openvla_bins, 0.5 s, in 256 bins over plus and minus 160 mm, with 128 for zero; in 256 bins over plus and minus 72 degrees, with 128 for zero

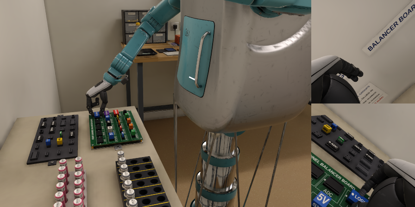R -237 39 1041, -1 96 29, -97 6 -24, 4, tips 15 35 124, 16 63 125, 7 45 63. L -291 -278 574, -1 92 39, 97 -9 24, 96, tips 15 12 123, 21 -106 124, 4 -106 125. Base. Camera 476, 0 -92 -39

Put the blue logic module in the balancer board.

128 128 128 128 128 128 29 127 113 132 126 144 132 128 128 128 128 128 128 128 128 128 255 128 128 128 128 128 128 128 128 128 128 128 128
